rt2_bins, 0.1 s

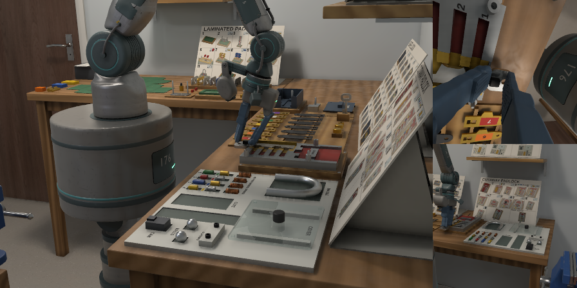R 385 2 55, -29 0 -96, -96 -1 29, 22. Base. Camera 748 -1232 423, -32 90 -29, 95 32 -3

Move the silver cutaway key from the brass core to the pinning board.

0 128 128 127 128 128 128 192 128 128 128
